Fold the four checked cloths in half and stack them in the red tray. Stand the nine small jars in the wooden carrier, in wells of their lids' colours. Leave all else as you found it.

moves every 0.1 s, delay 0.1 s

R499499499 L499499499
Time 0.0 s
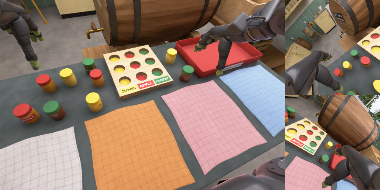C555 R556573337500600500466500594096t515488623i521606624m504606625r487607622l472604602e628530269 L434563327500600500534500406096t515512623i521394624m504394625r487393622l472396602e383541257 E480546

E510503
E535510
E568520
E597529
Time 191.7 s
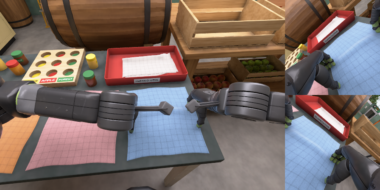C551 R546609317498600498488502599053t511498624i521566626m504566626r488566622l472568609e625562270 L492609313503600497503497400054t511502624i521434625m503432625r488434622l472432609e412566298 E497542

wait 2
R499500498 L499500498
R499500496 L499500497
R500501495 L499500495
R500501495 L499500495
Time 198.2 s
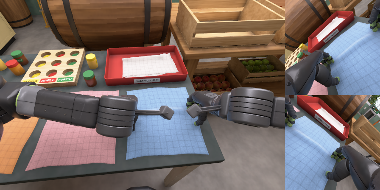C551 R546609315498600499488501599051t515516624i521580626m504584625r487579621l472581609e626562268 L492609311503600499503499400053t515486625i521420625m504416625r488420622l472418609e413566298 E497542

Rt501514498i500490499m501494499r500496500l500495500
Rt500501500i500498500m500498500r500499500l500499500
Rt500498500m500495500l500501500 Lm500505500
Rm500495500l500501500
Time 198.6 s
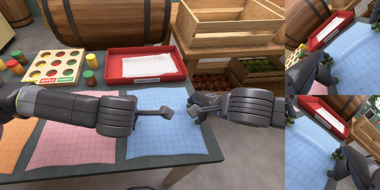C551 R546609315498600499488501599043t516521624i521575625m504583625r487577622l472580609e626562268 L492609311503600499503499400049t515484625i521422625m504418625r488422622l472420609e413566298 E497542

Lt500491499i500505500m500502500r500504500l500503500
Rt500502500i500498500m500499500r500499500l500499500 Lt501480496i500511498m500505499l500504500
Rt499500500i500501500m500496500r500501500 Lt499500500i500501500m500501500r500499500l500499500
R499500497m500495500 L499500497t500508501i500495500m500505500
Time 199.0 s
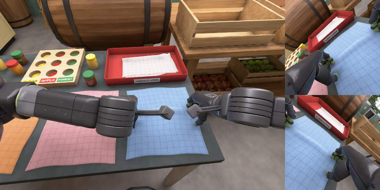C551 R546609315498600499488501599046t515517624i521576626m504581625r487577621l472579609e626562269 L492609310503600499503499400032t516472623i521430625m504420625r488425622l472423609e413566298 E497542

Rt500499500r500501500 L499500497i500493501
Rm500495500 Lm500506500
R500501497m500495500 L499501497t500502500
hold
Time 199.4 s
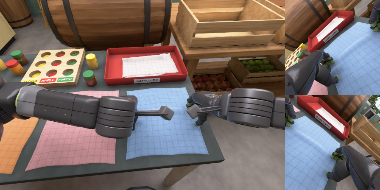C551 R546609314498600499488501599046t515517624i521577626m504579625r487578621l472579609e626562268 L492609310503600499503499400046t515483625i521423625m504421626r488422622l472420609e413566298 E497542

Rm500495500 Lm499505500
Rm500494500 Lm499505499
R499501497
Lm500505499
Rm500494499
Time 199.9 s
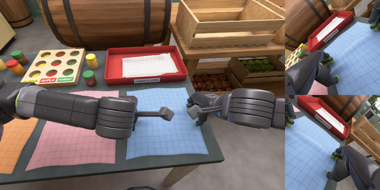C551 R546609314498600499488501599046t515517624i521578626m504578626r487578621l472579609e626562268 L492609310503600499503499400046t515484624i521423625m504423625r488422622l472420609e413567298 E497542

R500500497 L500499498
R499498498 L500497499
R499494500 L499494500
R499489503499500500500m500499500 L499489503m500498501
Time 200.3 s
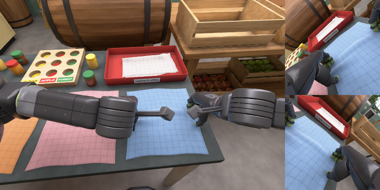C551 R546608314498600498488502599043t515517624i521578626m504573625r487578621l472579609e626562269 L492608310503600498503498400044t515484624i521423625m504427625r488422622l472420609e413566298 E497542

R499487507m500503500 L498487507m500497501
R498489514m500504500 L498489513499500500500m500497500
R497493521m500504500 L498494519m500498500e496492499
R497497524 L498497522
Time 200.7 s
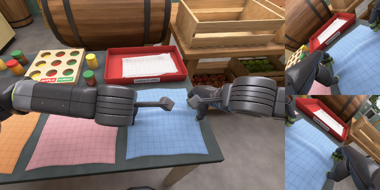C551 R545605318498600497488502599045t515517624i521578626m504576625r487578621l472579609e625561270 L491605314502600497503497400045t515484624i521423625m504424625r488422622l472420609e413564298 E497542

R497498524499500500500 L497498524
R497499524 L497499523
R497499524 L498499522
R498502520e494499509 L498502519
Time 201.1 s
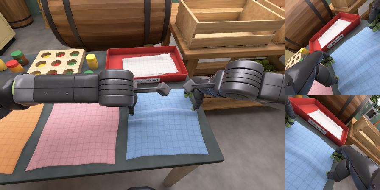C551 R544605329498600496488504599046t515517624i521578626m504577625r487578621l472579609e621561276 L491605324502600497503497400046t515484624i521423625m504423625r488422622l472420609e411563298 E497542

R498505514 L498505514
R498506507 L499507507
R499506502 L499507502
R500506500 L499506499
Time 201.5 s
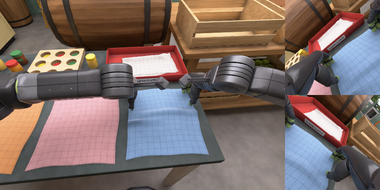C551 R544607333498600496488504599046t515517624i521578626m504577625r487578621l472579609e620561277 L491607328502600497503497400046t515484624i521423625m504423625r488422622l472420609e411564297 E497542

R500505500 L499505499
R499503499 L500503499
R499502499 L499503500
R499501499 L499501500
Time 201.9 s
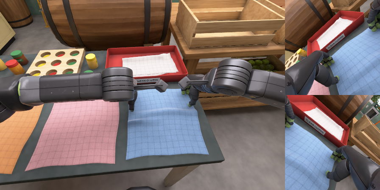C551 R544609334498600496488503599046t515517624i521578626m504577625r487578621l472579609e620562277 L491609329503600497503497400046t515484624i521423625m504423625r488422622l472420609e411565297 E497542

R499500500 L499500501
R499500501 L499500502
R499500502m500500501 L499500503
R499500503 L499500505m501497501
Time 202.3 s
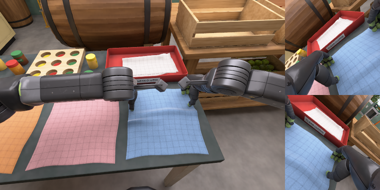C551 R544609334498600497488503599045t515517624i521577625m504576625r487578621l472579609e620562278 L491609329502600497503497400045t515484624i521424625m504425625r488422622l472420609e411565297 E497542

R499500504i500501500 L499500506e500496500
R500500504m500503501 L498500506
R500500504 L498500506i500498500m500496501
R500500504i500502500m500505501 L498500506
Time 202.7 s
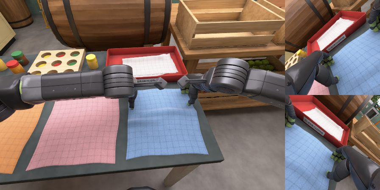C551 R544609336498600497488503599043t515517624i521576625m504574625r487578621l472579609e620563279 L490609332503600497503497400044t515484624i521424625m505425625r488422622l472420609e411565298 E497542

R500500505 L499500506i500497500m499495501
R499500504m500506501 L499500506
R499500503i501503500 L499500505m499494501
R499500502m500506501 L499500504
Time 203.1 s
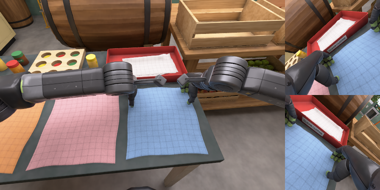C551 R544609338498600497488503599044t515517624i521576625m504575625r487578621l472579609e619563279 L490609334502600497503497400045t515484624i521423625m504425625r488422622l472420609e411565298 E497542

R499500502m500506501 L499500503m500494501
Rm500506502 Lm500494501
Ri500502500m500506502
Rm500506502 Lm500494501
Rm500507502
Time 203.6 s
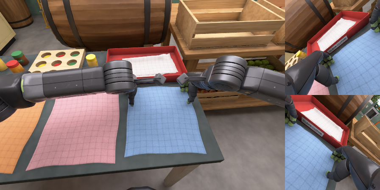C551 R544609338498600497488503599045t515517624i522578625m504576625r487578621l472579609e619563279 L490609335502600497503497400046t515484624i521422625m504423625r488422622l472420609e411564298 E497542

hold
R500499500i500499500 L499498500i499500501
R500496500 L499496500
R499494500m500507501 L499493500m499496501
R499492499501500500500 L499492499i500501499m500501500
R499492498m500498499 L500493498i501501499m500504500
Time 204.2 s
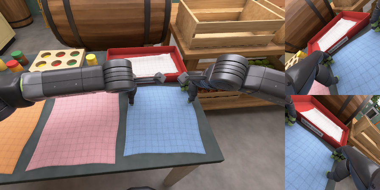C551 R544608338498600496488503599048t515517624i521578625m504582627r487578621l472579609e619562279 L490608335502600497503497400049t515484624i520422626m504418626r488422622l472420609e411564297 E497542

Rm500495499 Lm500504499
Rm500495499 L500498498m500503499
hold
Rm500498500 Lm500501500
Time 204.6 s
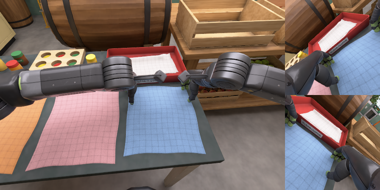C551 R544607338498600497488502599047t515517624i521578625m504579625r487578621l472579609e619562279 L490607335502600497503497400046t515484624i521423625m504422625r488422622l472420609e411563298 E497542

Rt500496500i500503500m500502500r500503500l500504500 Lt500503500i500497500m500497500r500497500l500497500
R499498496t500491500i500508500m500508500r500509500l500510500 L499498496t500509500i500491500m500491500r500491500l500491500
R499498493t500486500i500514500m500514500r500514500l501510499 L499497493501500500500t500514500i500486500m500486500r500486500l500487498
R500497489t500488500m500512500l501507499 L499497489t500512500l500490498
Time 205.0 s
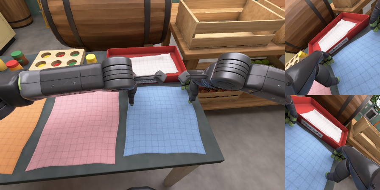C551 R544606337498600497488502599062t515508624i521586625m504585625r487587622l472589609e619562278 L490606334503600497503497400063t515492625i521414625m504414625r487414622l472411609e411563298 E497542

R500497485501500500500t500493500l500505498 L499497486
R500497481 L500498482i500498500m500498500r500498500
R500497478 L500498479
R500498476 L500499478501500500500
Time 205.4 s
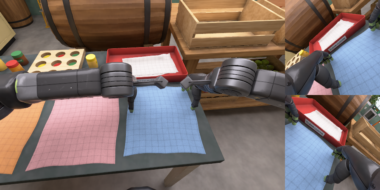C551 R544606331498600498488501599076t515501624i521592625m504592625r487592621l473591608e621561276 L490606329502600498503498400076t515499624i521408625m504408625r487408622l472406607e411563297 E497542

R501499476500500500500 L499499478e500499500
R500500476 L500499477e501498501
R500499477 L500499478
R500499479500500500500 L500500480
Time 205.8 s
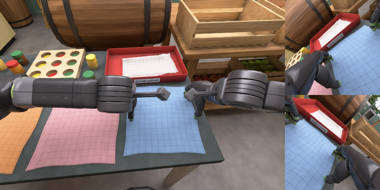C551 R545606321498600499488501599076t515501624i521592625m504592625r487592621l473592608e624561272 L491605319502600499503499400076t515499624i521408625m504408625r487407622l472406607e411563298 E497542

R500499482 L500500482
R500501485 L500501485
R500502488 L500502488
R499503492 L499503492
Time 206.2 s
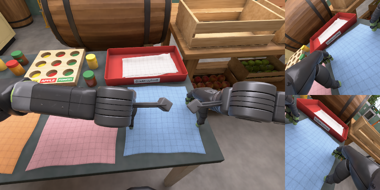C551 R545606315497600499488501599076t515501624i521592625m504592625r487592621l473592608e625561270 L491606313502600499503499400076t515499624i521408625m504408625r487407622l472406607e412564298 E497542

R499503496 L499503496
R499503498 L499502499
hold
hold
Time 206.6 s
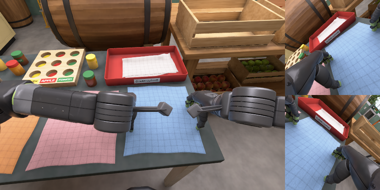C551 R545608314497600499488501599076t515501624i521592625m504592625r487592621l473592608e626562269 L491607312502600499503499400076t515499624i521408625m504408625r487407622l472406607e412565298 E497542

hold
R499499499 L500500499
R499501499 L500502500
R499503498 L500503500
R499503498 L500503501
R498502498 L500503500
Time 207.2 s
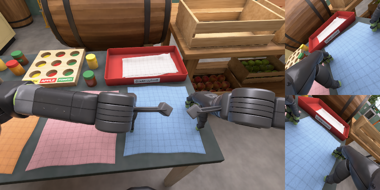C551 R545608314498600499488501599076t515501624i521592625m504592625r487592621l473592608e626562269 L491608312502600499503499400076t515499624i521408625m504408625r487407622l472406607e412566298 E497542

L500502500
R499500499
R499500499
L500500499
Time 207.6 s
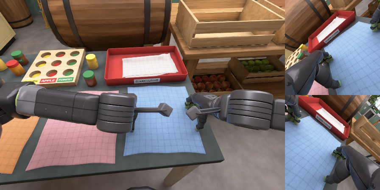C551 R545609314498600499488501599076t515501624i521592625m504593625r487592621l473592608e626563269 L491609313502600499503499400076t515499624i521408625m504408625r487407622l472406607e412567298 E497542

R499500499 Lm501499501
hold
Rt500506500i500493500m500494500r500494500l500494501 Lt500495500i500506500m501506500r500505500l500510502
Rt500511500i500487500m500489500r500489500l500489501 Lt500489500i500512500m501511500r500511500
Rt500512500i500487500m500488500r500488500 Lt500488500i500512500m500512500r500511500l500508501
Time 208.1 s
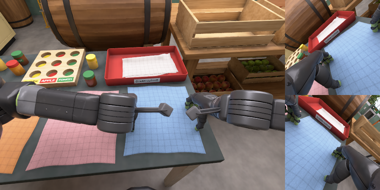C551 R545609314498600499488501599070t515504624i521588625m504592625r487589621l473587610e626563269 L491609313502600499503499400071t515496624i521411625m504410625r487410622l472412609e412567298 E497542

Rt500509500i500494500m500488500r500495500 Lt500490500i500505500m500511500r500505500l500505500
R499500498500500500500t500503500i500497500m500495500r500496500 Lt500497500i500504500m500498500r500505500l500504500
Rt500503500m500495500 Lt500497500
Rt500498500i499500500m500498500r500497500l500499500 Lm500502500r500506500l500504500
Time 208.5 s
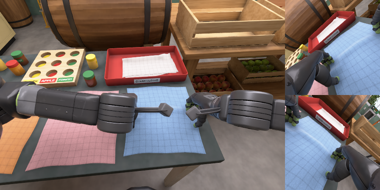C551 R545609314498600500488500599051t515514624i521578625m504583625r487580622l473581609e626563269 L491609313502600499503499400053t515486625i521421625m504416625r487420622l472419609e412566298 E497542

Rt501511499i499494500m500496500r500496500l500496500 Lt501487498i500507499m500507499
Rt502523495i499487498m500492498r500496500 Lt500499500i500501500m500505500r500499500l501499500
Rt502530492i500484497m501489498r500496500l500497500 Li500499500m500505500r500498500
Rt501518496i500489498m500490499r500495500l500495500 Lm500504501
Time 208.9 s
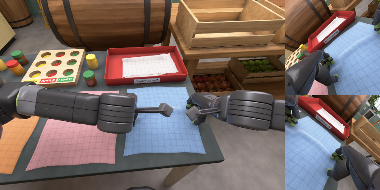C551 R545609314498600499488500599029t516530622i520569624m504579624r487575622l473577609e626563269 L491609313502600499503499400043t515480624i521425625m504419625r487423622l472421609e412567298 E497542

Rt498481504i501512502m500501502r500503500l500504500
Rr500505500l500505500 Lm500505500
Rm500506502 Lm500505500
Lm500505500
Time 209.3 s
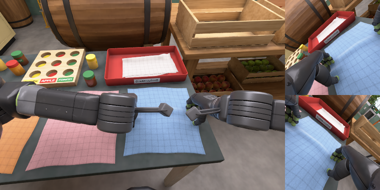C551 R545609314497600499488501599039t515521624i521576625m504574625r487577622l472580609e626563269 L491609313502600499503499400047t515484625i521423625m504420626r487422622l473420609e412566298 E497542

R499499499m500506501 L499499499500500500500m501505500
Rm500507501 Lm501505499
hold
Rm500506501
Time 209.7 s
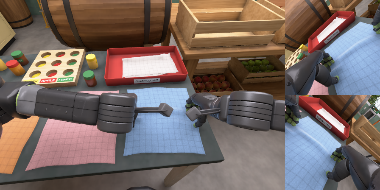C551 R545609313497600499488501599046t515516624i521578625m504577625r487578622l472580609e626563269 L491609313502600499503499400045t515484625i521423625m505425625r487422622l473420609e412566298 E497542

Lm500498500
hold
R499495500e500501498 L500495500m499497500e501509497
R499487499501500500500m500503501e499499495 L500486499501500500500e503517490
R499477499m500499500e498493493 L499477499e505518484
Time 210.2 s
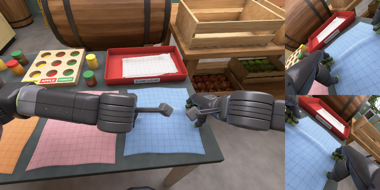C551 R545609314497600499488500599048t515516625i521578625m504582626r487578622l472580609e625564269 L492609314502600499503499400046t515484625i521423625m504423625r487422622l473420609e413571297 E497542

R499471498m500497500e497488493 L499472498e507514481
R499472498m500496499e497487494 L499473498e509512481
R499476500e497487494 L499476499e511511481
R499482500e497488494 L499483500e510511479
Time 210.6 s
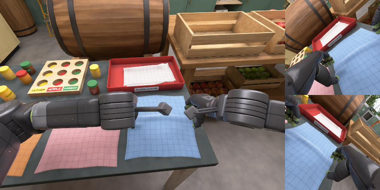C548 R544609320497600500488500599047t515516625i521578625m504578625r487578622l472580609e624569272 L491609319502600500503500400046t515484625i521423625m504422625r487422622l473420609e416586296 E497542

R499491500499500500500e497495495 L499491500500500500500e511517480
Re498501497 L499498500e509517487
hold
hold
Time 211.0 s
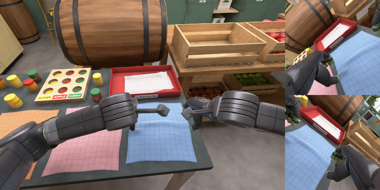C547 R544613323497600499488501599047t515516625i521578625m504578625r487578622l472580609e623575274 L491612323502600499502499400046t515484625i521423625m504422625r487422622l473420609e419598293 E497542

hold
hold
R494498498t500496500i500504500m500504500r500504500l500504500 L494499498t500504500i500496500m500496500r500496500l500496500
R488498498t500490500i500509500m500509500r500510500l500509500 L488499497t500510500i500490500m500491500r500490500l500491500e486494498
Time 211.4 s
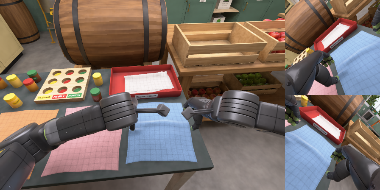C547 R544612323497600499488501599047t515516625i521578625m504578625r487578622l472580609e623574274 L491612322502600500503500400046t515484625i521423625m504422625r487422622l473420609e419598293 E497542

R481499497t500486500i500513500m500514500r500514500l500513498 L480499496t500514500i500486500m500486500r500486500l500487498e476487497
R475499497 L474499495e468482496
R467499495 L468499493e461482490
R463499495 L463499492e459487483
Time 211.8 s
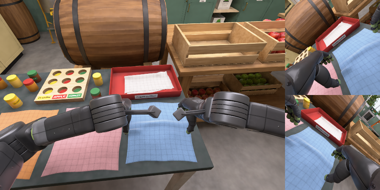C547 R538612322497600499488501599072t514503625i521590626m504591625r487592622l472593608e618577280 L484612321502600500503500400072t515496625i521409625m504409625r487409622l473407608e410594292 E497542

R460499494 L460499492t500501500e459491477
R460499494 L459500492499500499500
R460498494 L460499492
R460499495e460495529 L460499492
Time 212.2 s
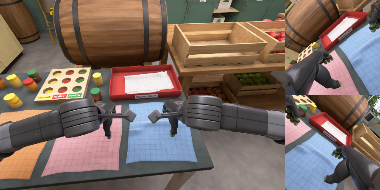C547 R522612320497600499488501599075t514501624i521592625m504592625r487593622l472594607e604583293 L469612318503600500503500400076t515499625i521408625m504407625r487407622l473406607e394589283 E497542

R460499495e461483530 L461499492
R460499494e461476529 L460499492
R461499494e461476524 L461500492
R462500495e460475521 L461500492500499500500e471482456
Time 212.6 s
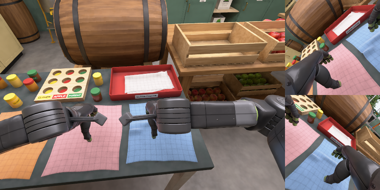C547 R506612318498600499488501599075t514501624i521592625m504592625r487593622l472594607e588578304 L453612316503600499502499400076t515499625i521408625m504407625r487407622l473406607e379584268 E497542

R462503495e460476518 L461502493
R463505495500500500500e459482514 L462505494
R463507496e459483511 L462507496
R464509497e461489507 L463509496
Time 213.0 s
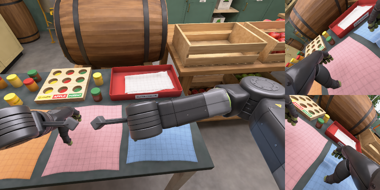C547 R489614317498600499488501599075t514501624i521592625m504592625r487593622l472594607e567567313 L435614313503600499503499400076t515499625i521408625m504407625r487407622l473406607e366573246 E497542

R469511497 L468511497
R474513497 L474513497
R484516498 L483515498
R492517499 L491516499
